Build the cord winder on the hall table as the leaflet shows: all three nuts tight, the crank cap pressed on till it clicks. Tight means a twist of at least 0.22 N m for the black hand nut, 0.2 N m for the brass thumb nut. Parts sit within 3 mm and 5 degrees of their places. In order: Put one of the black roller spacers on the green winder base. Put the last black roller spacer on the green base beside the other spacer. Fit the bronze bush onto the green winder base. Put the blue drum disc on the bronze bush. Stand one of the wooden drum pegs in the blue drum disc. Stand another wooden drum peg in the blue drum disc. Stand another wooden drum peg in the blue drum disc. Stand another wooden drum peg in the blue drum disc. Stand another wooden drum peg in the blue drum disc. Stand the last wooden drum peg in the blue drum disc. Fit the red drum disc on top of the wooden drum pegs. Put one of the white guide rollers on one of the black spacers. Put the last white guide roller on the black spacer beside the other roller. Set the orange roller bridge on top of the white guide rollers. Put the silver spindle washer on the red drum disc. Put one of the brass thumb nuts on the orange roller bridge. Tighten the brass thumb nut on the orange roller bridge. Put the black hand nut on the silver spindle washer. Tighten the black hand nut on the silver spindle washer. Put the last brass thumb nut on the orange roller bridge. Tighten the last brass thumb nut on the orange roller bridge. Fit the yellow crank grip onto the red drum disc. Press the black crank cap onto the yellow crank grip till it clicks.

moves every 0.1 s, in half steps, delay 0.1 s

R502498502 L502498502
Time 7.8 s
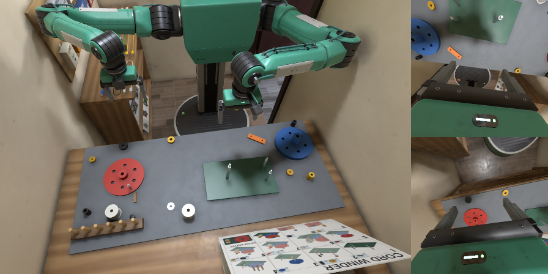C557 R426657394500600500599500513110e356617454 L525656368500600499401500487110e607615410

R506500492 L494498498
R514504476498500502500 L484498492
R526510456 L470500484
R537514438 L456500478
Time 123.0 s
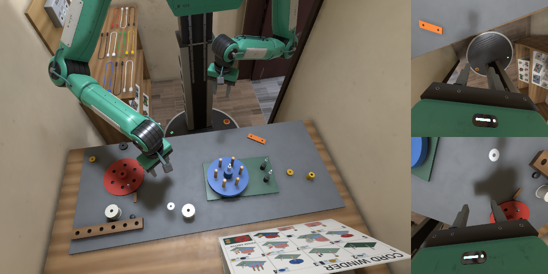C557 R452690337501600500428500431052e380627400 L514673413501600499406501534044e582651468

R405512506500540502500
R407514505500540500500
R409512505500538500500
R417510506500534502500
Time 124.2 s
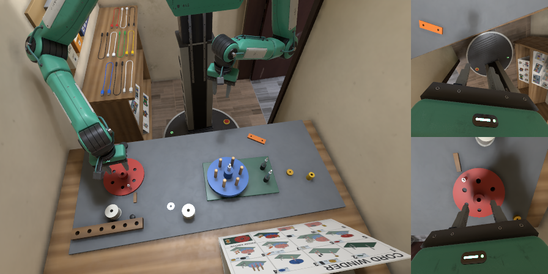C557 R416696338500600500403500475052e365619413 L514673413501600499406501534044e583651468

hold
hold
R504498502
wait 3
R502512502
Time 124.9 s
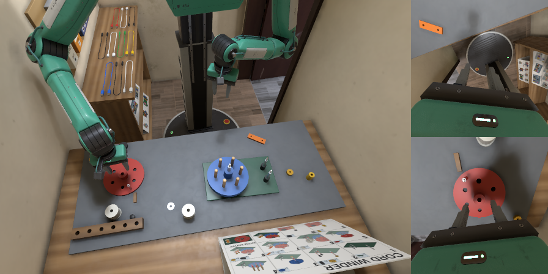C557 R417696338500600500403500475052e365619413 L514673413501600499406501534044e583651468

R502528502
R501544504
R500548502
R502542502
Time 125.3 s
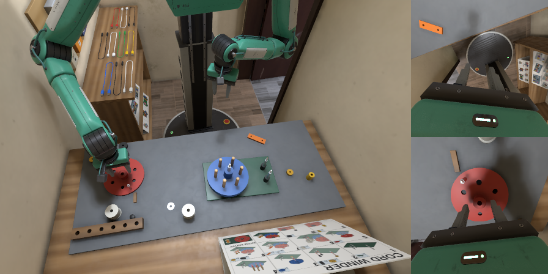C557 R417705338500600500403500475052e368622413 L514673413501600499406501534044e583651468

R502530502
R500516502
R502502502498500500500
hold
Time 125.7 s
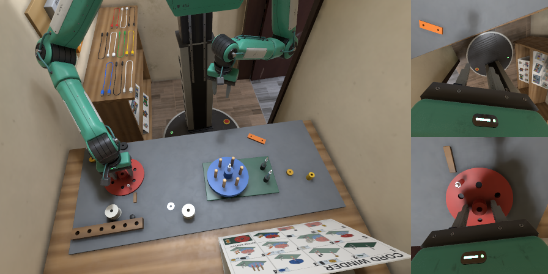C557 R417709338500600499403500475052e369624413 L514673413501600499406501534044e583651468

R500498502500500500467
hold
hold
hold
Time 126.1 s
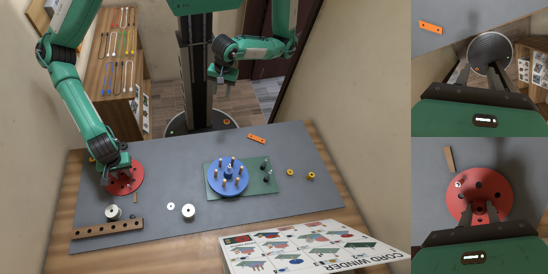C557 R417709338500600500403500475033e369624413 L514673413501600499406501534044e583651468

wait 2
R504478500
R508460501500504500500
R522450501498510500500
R542452503500518500500
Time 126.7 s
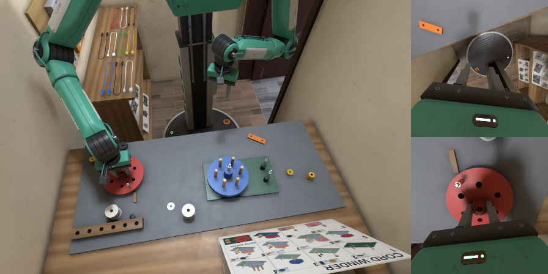C557 R419703338501600499402500478033e368622413 L514673413501600499406501534044e583651468

R564456502500526500500
R581460498500534500500
R591464499500538500500e558546487
R593464499500538500500
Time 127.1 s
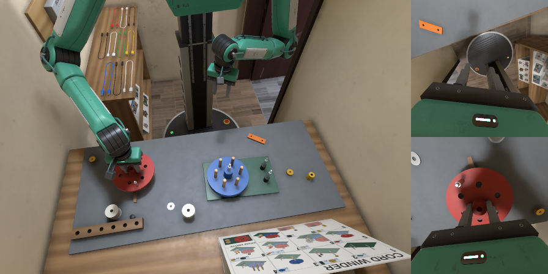C557 R434695338500600499400500501033e376629411 L514673413501600499406501534044e583651468

R595464500500538500500
R593464499500538500500
R593464499500540500500e557518463
R593464499500540500500e543500445
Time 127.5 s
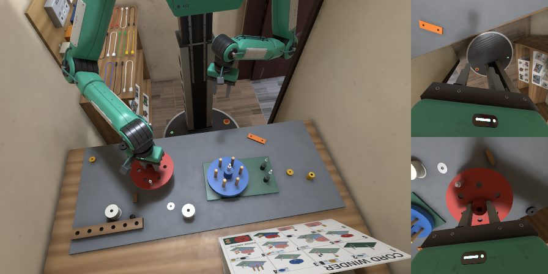C557 R454688337500600499405501530033e389636406 L514673413501600499406501534044e582651468

R593464499500538500500e542494441
R593464499500538500500e544492437
R591464501500538500500e543484433
R593464501500540498500e545478429
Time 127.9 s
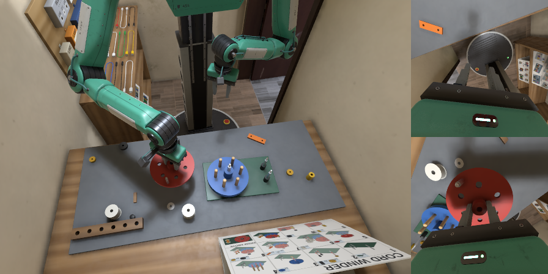C557 R473681337500600499417500556033e398634392 L514673413501600499406501534044e582651468

R593464499500540498500e549474429
R593464499500540500500e558480437
R591468499500538500500e565484446
R591474501500538498500e568484452
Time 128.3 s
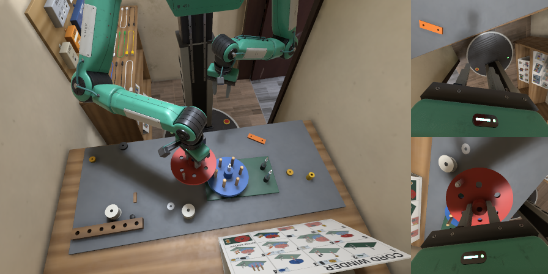C557 R492674336500600499437500577033e410630379 L514673413501600499406501534044e582651468

R591484501500540498500e573486461
R591492501500538500500e582498476
R583498500500534500500e578502486
R570502501500530500500e563492482
